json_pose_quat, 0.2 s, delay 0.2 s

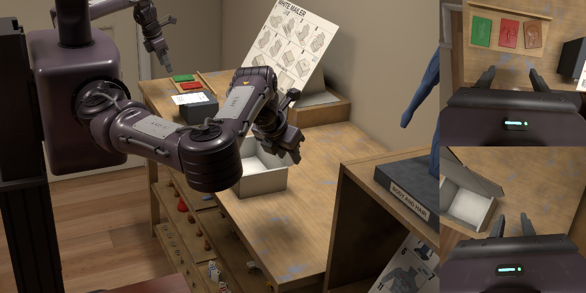R 501 -202 174, 51 25 -82, 46 -89 1, 34. L 443 654 118, 33 0 -94, 2 -100 1, 74. Base. Camera -90 -1219 829, 33 82 -48, 93 -37 1
{"right": {"position": [0.501, -0.202, 0.174], "rotation": [0.065, -0.927, -0.227, -0.292], "gripper": 0.034}, "left": {"position": [0.443, 0.654, 0.118], "rotation": [0.004, 0.986, 0.009, 0.166], "gripper": 0.074}, "base": [0.000, 0.000, 0.000]}

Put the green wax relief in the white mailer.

{"right": {"rotation": [0.066, -0.927, -0.227, -0.292]}, "left": {"position": [0.435, 0.735, 0.104], "rotation": [-0.002, 0.987, 0.014, 0.157]}}
